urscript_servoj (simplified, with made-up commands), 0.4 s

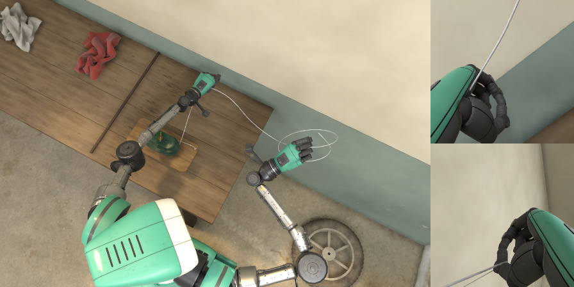R joints 113 56 -97 120 -16 -97 85, 576 -278 509, 80 -57 -18, 14 -11 98, 0, tips 17 40 106, 19 50 107, 6 45 63, -10 43 56, -22 42 51. L joints 72 20 -68 35 146 1 -79, 821 186 117, 65 -15 -75, -73 16 -67, 0, tips 17 -43 107, 20 -51 108, 7 -45 63, -10 -43 56, -22 -42 51. Torso joints 259. Base. Camera -7 -182 1776, 32 13 -94, 46 -89 3
right: servoj([1.9667, 0.9767, -1.6874, 2.0860, -0.2735, -1.6962, 1.4851])
right: rq_move(255)
right: set_thumb([0.017, 0.040, 0.106])
right: set_index([0.019, 0.050, 0.107])
right: set_middle([0.006, 0.045, 0.063])
right: set_ring([-0.010, 0.043, 0.056])
right: set_little([-0.022, 0.042, 0.051])
left: servoj([1.2527, 0.3424, -1.1862, 0.6111, 2.5404, 0.0143, -1.3833])
left: rq_move(255)
left: set_thumb([0.017, -0.043, 0.107])
left: set_index([0.020, -0.051, 0.108])
left: set_middle([0.007, -0.045, 0.063])
left: set_ring([-0.010, -0.043, 0.056])
left: set_little([-0.022, -0.042, 0.051])
set_torso([0.259])
set_base([0.000, 0.000, 0.0000])

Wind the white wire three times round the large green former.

right: set_thumb([0.018, 0.047, 0.102])
right: set_index([0.021, 0.044, 0.104])
right: set_middle([0.006, 0.044, 0.063])
right: set_little([-0.021, 0.041, 0.051])
left: servoj([1.2529, 0.3419, -1.1853, 0.6091, 2.5401, 0.0115, -1.3834])
left: set_thumb([0.020, -0.059, 0.095])
left: set_index([0.022, -0.036, 0.097])
left: set_ring([-0.010, -0.042, 0.056])
set_base([0.000, 0.000, 0.0001])
